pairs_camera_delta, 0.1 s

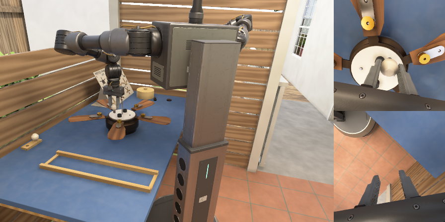R 250 -255 1596, -6 92 39, -65 -33 69, 40. L -307 -27 1317, -6 92 38, -97 -15 20, 33. Base. Camera 1436, 6 -92 -39

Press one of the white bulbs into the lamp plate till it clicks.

R: position x=+0 y=+0 z=-1 | L: position x=+5 y=-1 z=+2 rotation rx=+0.0 ry=+0.3 rz=+0.2 grip=-12 | base forward=+0 left=+0 turn_left=+0.0
